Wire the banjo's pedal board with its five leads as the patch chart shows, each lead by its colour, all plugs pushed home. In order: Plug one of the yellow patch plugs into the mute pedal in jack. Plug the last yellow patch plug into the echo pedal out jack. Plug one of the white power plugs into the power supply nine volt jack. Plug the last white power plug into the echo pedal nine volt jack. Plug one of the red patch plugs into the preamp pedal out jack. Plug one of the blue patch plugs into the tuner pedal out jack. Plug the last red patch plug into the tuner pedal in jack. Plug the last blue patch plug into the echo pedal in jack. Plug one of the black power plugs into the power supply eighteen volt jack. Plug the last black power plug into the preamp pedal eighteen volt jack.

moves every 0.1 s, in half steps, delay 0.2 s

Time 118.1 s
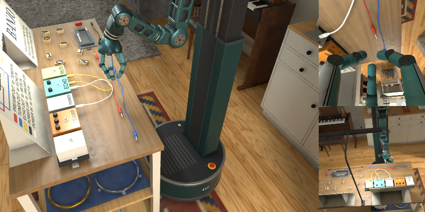C542 R455669483508591459590476464023t500480652i518510652m483510652e516645523

R499588498491464504500
R499582498493476504500
R498564499496488501500
R498538499498496501500
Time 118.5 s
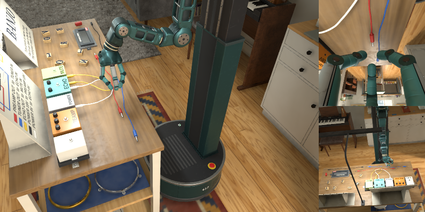C542 R455685483516589457596476487023t500480652i518510652m483510652e521645526

hold
hold
hold
hold
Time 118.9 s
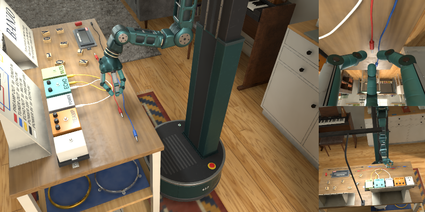C542 R455689483517588456597476490023t500480652i518510652m483510652e521645526

hold
R498504501
R497504503
hold
hold
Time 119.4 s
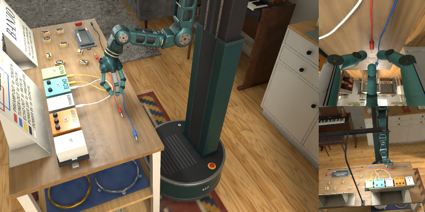C542 R455689483517588456597476489023t500480652i518510652m483510652e522645526

hold
R502518485
R508534469500498500500
R513548462
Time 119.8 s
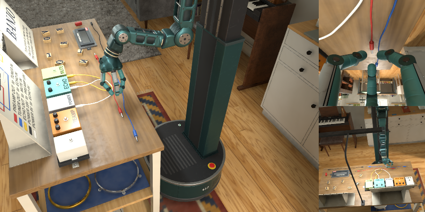C542 R456690482517588456597476489023t500480652i518510652m483510652e522645526

R511554464501498502500
R509556471
R505554478500498500500
R500546485
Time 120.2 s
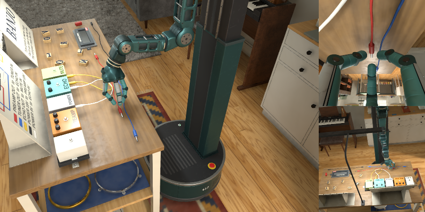C542 R458700475517589457597477491023t500480652i518510652m483510652e522645526

R498536492
R499524498
hold
Rt500497502i502501502
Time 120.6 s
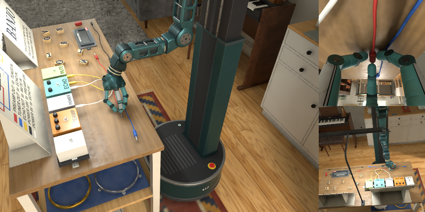C542 R458705473517588456597477491020t500483651i516509651m483510652e521645526

Rt500496502
Rt500498502i501500502m502499500
Rt500501502i498499502m504497500
Rt500502502i498499501
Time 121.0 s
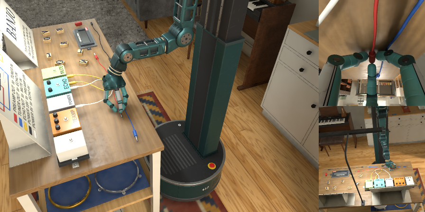C542 R458705473516588456597478491019t500483651i515509651m483510652e521645526

Rt500502501i502501501m501500500
Rt500504498i493496497m509495495
Rt500516491i478487485m525486483
Rt500526482i466480471m536479469
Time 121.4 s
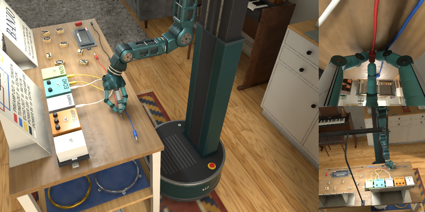C542 R458705473516588456597478491015t500486652i514508652m485509653e521645526

Rt500528480i464479467m537479467
Ri465480469m536479468
hold
Rt500526482
hold
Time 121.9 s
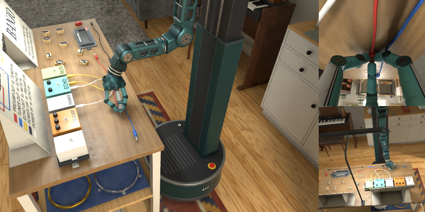C542 R458705473517588455597477492009t500488649i511507650m488507651e521645526

hold
Rm505497494
Rm488507501
Rt500525483m479512506
Rm479512506
Rm479512504
Rm478513501
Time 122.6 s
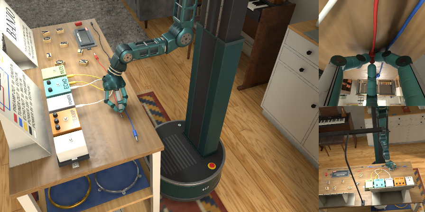C542 R458705473517588456597477491019t500489649i511507650m474515654e521645526

Rm478513500
Rm478513498
Rt500524484m478513495
Rm478513493
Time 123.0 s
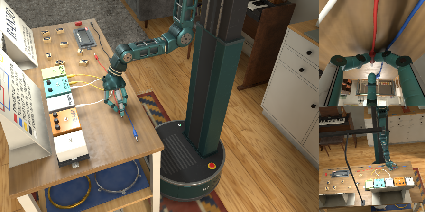C542 R458705473517588456597478491039t500489649i511507650m449530656e521645526

Ri465480469m479512491
hold
R501512504
R491492521502502499500
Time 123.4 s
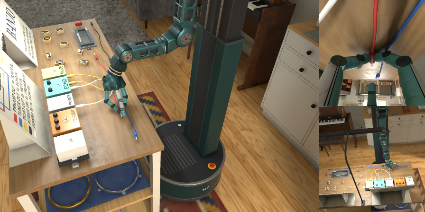C542 R458705473516588456597478491059t500489649i511507650m423544649e521645526

R479468540500510500500
R475452538498530501500
R479450524500548500500
R486458508500560500500
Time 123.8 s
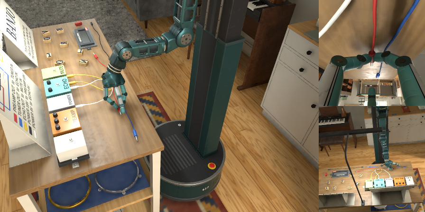C542 R456701478514588455596478486061t500490648i511506650m419547646e523645527

R489466497500562500500
R487474489499562498500
R483478484499564498500
R480480480499566498500
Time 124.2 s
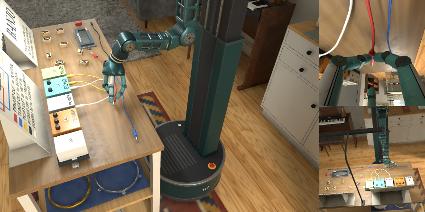C542 R453692480495588453583478449061t500490648i511506650m419547646e525645528

R481484476500566500500
R480492472499566498500
R477498467499566498500
R470504464499566498500
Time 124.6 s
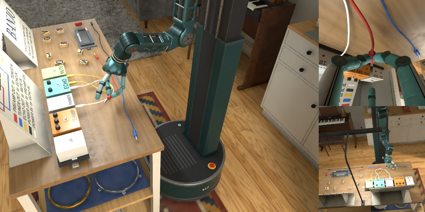C542 R449687476474588460551477417061t500490648i511506650m419547646e519645523

R467514461500564500500
R462530458500556500500
R460544459499542498500
R465550468499524498500
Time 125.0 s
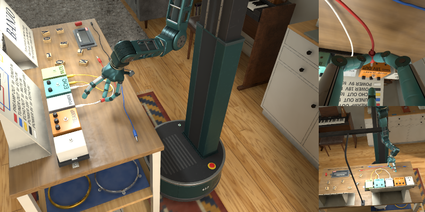C542 R443688470459588476508477403061t500490648i511506650m419547646e509642511

R474550480
R485534491
hold
R497504497
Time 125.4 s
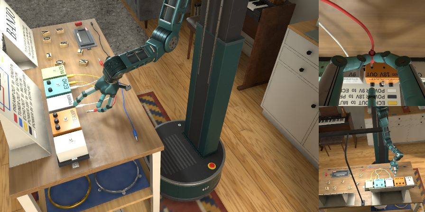C542 R437698464456588482493477403061t500490648i511506650m419547646e503639505

hold
R495504495
R477504490499502498500
R461504485
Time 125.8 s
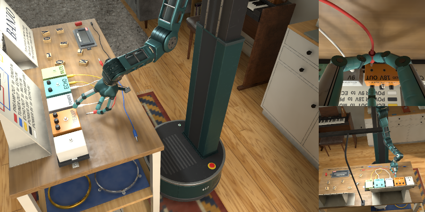C542 R437698464456588482493477403061t500490648i511506650m419547646e503639504

R461504483
R470506487
R479506489
R483504492
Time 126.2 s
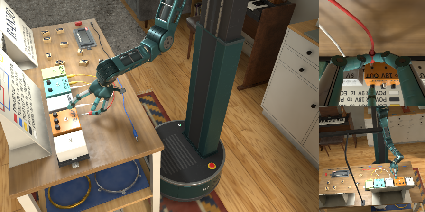C542 R431698462457588482492476403061t500490648i511506650m419547646e497636500

R483504492
R484506494
R488506493
R493506496
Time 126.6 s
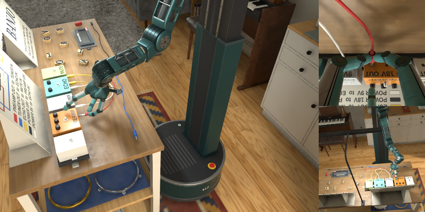C542 R428698461457588482492476403061t500490648i511506650m419547646e495635498

hold
hold
hold
hold
R495508497
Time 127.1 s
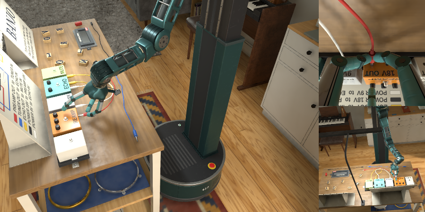C542 R427698460457588482492476403061t500490648i511506650m419547646e494634498

hold
hold
hold
R488506495
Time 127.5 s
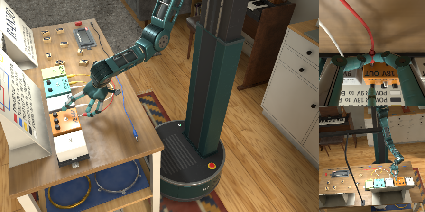C542 R427698460457588482492476403061t500490648i511506650m419547646e494634498

R482506492
R477504490
R469504485499500502500
R464504482
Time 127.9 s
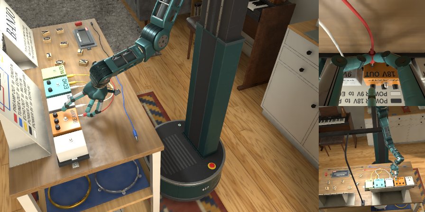C542 R427698460458589482492477403061t500490648i511506650m419547646e493633497

R463504483
R460504481497500505500
R458504480
hold
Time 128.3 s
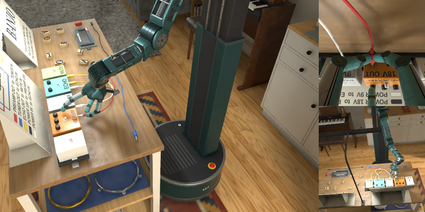C542 R426698460459589483492478403061t500490648i511506650m419547646e491632496

hold
R460504479
hold
R462504481
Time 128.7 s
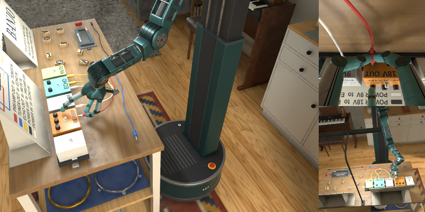C542 R426698460459589483492478403061t500490648i511506650m419547646e491632496

R469504485
R479504489497500505500
R487504491
R495502495
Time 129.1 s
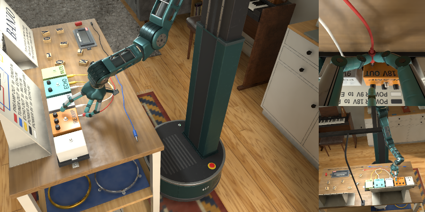C542 R426698460458589482492477403061t500490648i511506650m419547646e492632496

R495504497
hold
hold
hold
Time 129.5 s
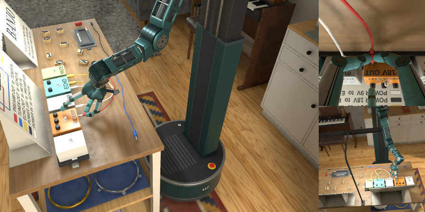C542 R426697460457588482493476403061t500490648i511506650m419547646e493634498

hold
hold
R495506495
hold
hold
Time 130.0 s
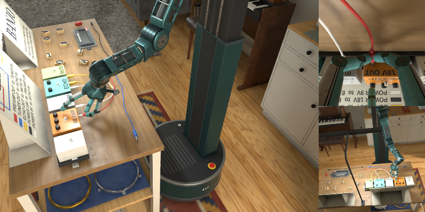C542 R426697460457588482493476403061t500490648i511506650m419547646e493634498

R493504496
R490506494
R488506493
hold
R486504493
hold
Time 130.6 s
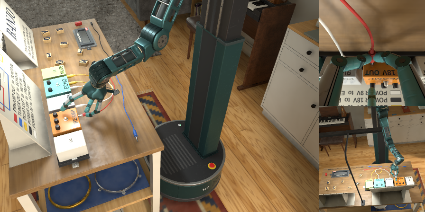C542 R426697460457589482493477403061t500490648i511506650m419547646e493633497

hold
R483504490
R478502487
R476504488499502502500
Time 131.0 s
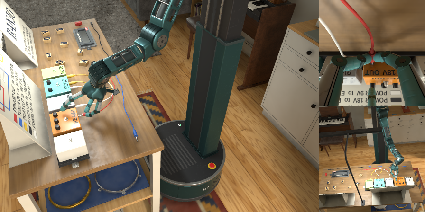C542 R426697460458589482493477403061t500490648i511506650m419547646e493633497

R477504490
R474504486499500504500
R471504485
hold
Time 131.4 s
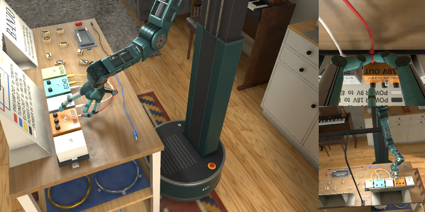C542 R424697459457589482492477403061t500490648i511506650m419547646e491632495

hold
hold
hold
hold
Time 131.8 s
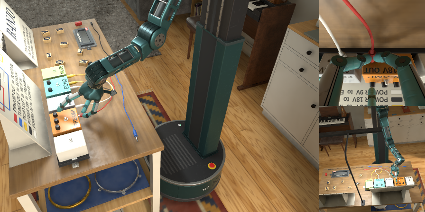C542 R423697458457588482492477403061t500490648i511506650m419547646e490631495

R483504492
R479504491499500502500
R476504488
R476504488497500505500
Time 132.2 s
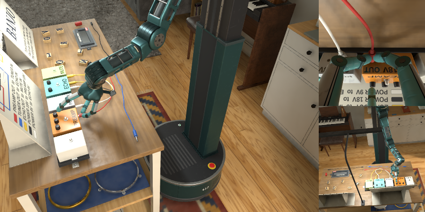C542 R422697458457588482493477403061t500490648i511506650m419547646e490631495

R474504488
R474504486
R469504485
hold
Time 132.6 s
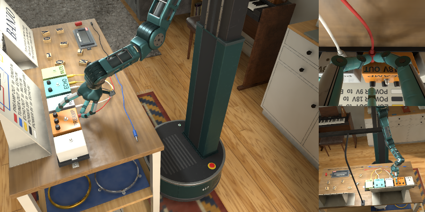C542 R422697458456588482493476403061t500490648i511506650m419547646e489630494

R469504485
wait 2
R474506488
R481506490499500502500
R485508491
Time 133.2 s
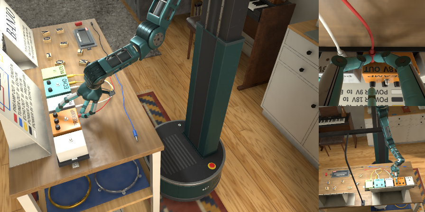C542 R422697458457588482493477403061t500490648i511506650m419547646e489630494

R490510494500500500500
hold
R490510494
hold
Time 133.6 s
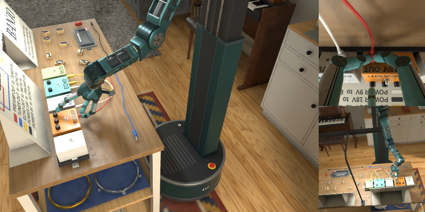C542 R422697458457588482493477403061t500490648i511506650m419547646e489630494

hold
Rt500491500i497498495m486508491
Rt500486500i509505499
Rt500486499i509505499m488507491
Rt500485500i509505499
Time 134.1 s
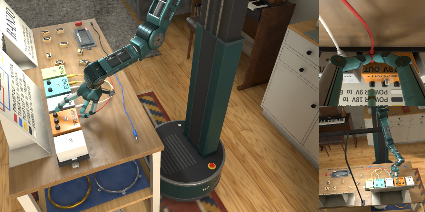C542 R422697458457588482493476403072t500485647i511506648m409553640e489630494

Rt500499502i507504502m497502497
Rt500504504i502501503m497502498
Rt500506504i500500504m496502497
R497506497i498499502
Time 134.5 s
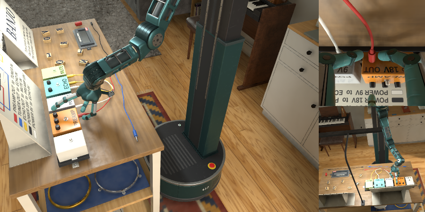C542 R421698458457588482493476403090t500476650i521512650m404556636e489630494

Ri498499501
hold
hold
hold
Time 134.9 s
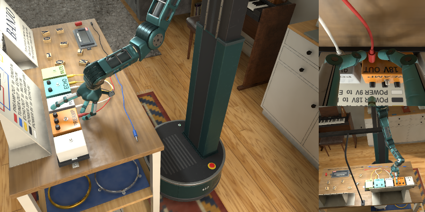C542 R421698458457588482493476403088t500479652i519511652m402557634e489630494

hold
Rt500499501
R495504497
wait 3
R508476498t500502500i498499500m530482518
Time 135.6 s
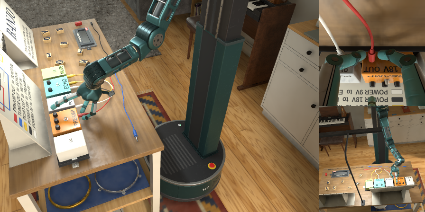C542 R421697458457588482493476403089t500478653i519511652m402557634e489630494

R522444498m535480518
R547428498499490502500m531482514
R569430497497474505500m518489504
R589444492499454502500m513493501
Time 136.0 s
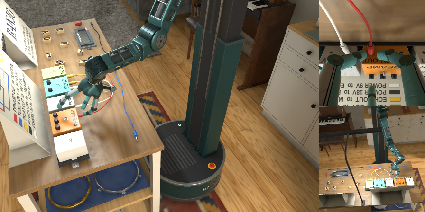C542 R426687458456588480495476403062t500480653i518510652m432539651e494634497

R596460488501438498500m511494500
R592480487503428497500m511494500
R583496487503426497500m511494500
R575508485503426497500m511494500
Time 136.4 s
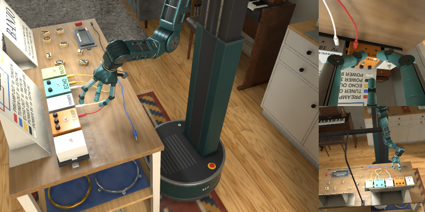C542 R446678456467588465533476409051t500480653i517510652m447531652e508641507

R568516484502426499500m511494500
R564522485500428500500m511494500
R562526486498428501500m510494500
R558530485498430499500m510494500
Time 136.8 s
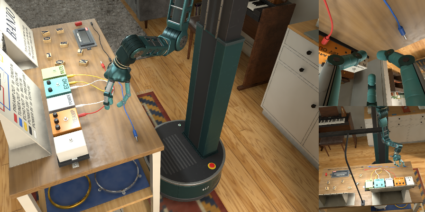C542 R461680453489589455574477437041t500480653i517510652m460523652e516644517

R550536487499438498500m510494500
R536542489500454500500m510494500
R525544492500470500500m510494500
R513530495500486500500m510494500
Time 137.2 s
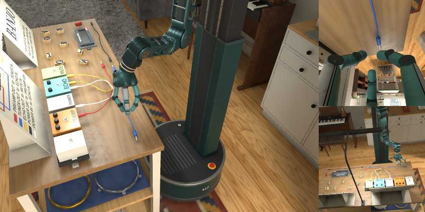C542 R473686450510589454594477474032t500480653i517510652m471516652e520645522

Rt500503499i497498499m502499499
Rt500508496i490494495m507496496
Rt500499500i501500500m503498500
Rt500501499i498499499m504497499
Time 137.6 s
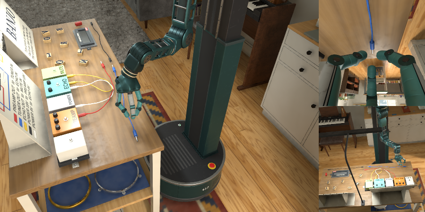C542 R475689450512589455595477480021t500483651i514508651m479512651e521645523

Rt500505498i495497497m508495497
Rt500510496i489493494m511493494
Rt500507497i492495496m508495496
Rt500492504i509505505m495503505
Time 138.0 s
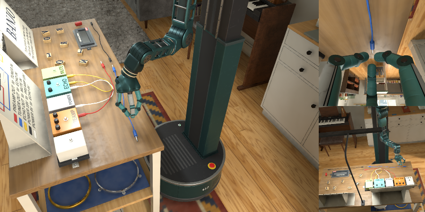C542 R475689450512588455595477480006t500488649i508505648m488507648e521645523

Rt500490504m492505506
hold
hold
hold
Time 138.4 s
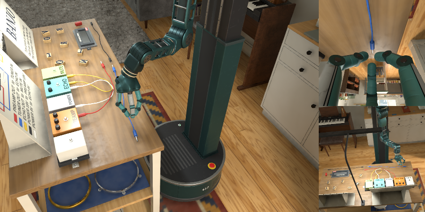C542 R475689450512588455595477480020t500481652i516509652m484509652e521645523

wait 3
R502518485500498500500
R507534471500496500500
R509548463500496500500
R507554465498496501500
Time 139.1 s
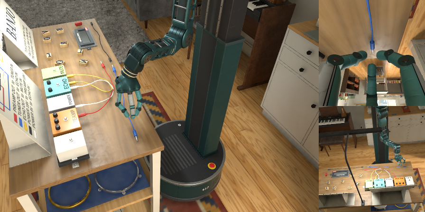C542 R475691448513589455595477481022t500480652i517510653m483510653e520645522

R505556472498496501500
R505554480
R503546487500498500500
R500534494
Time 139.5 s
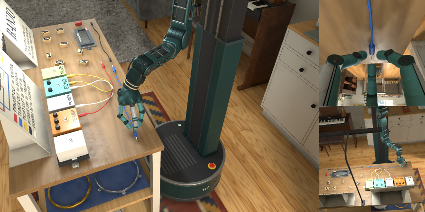C542 R477701442514588455596477484022t500480652i517510653m483510653e519645519

R499522498
R500520500
Rt500497502i502501501
Ri503502501
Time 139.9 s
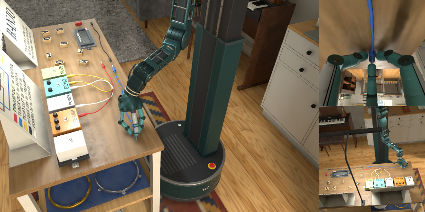C542 R477705441513588454596477484020t500482651i515509651m483510653e518644518

Rt500496503i503502502
Rt500495503i504502502
Rt500498502i501501502m503498500
Rt500502501i498499501m505497500
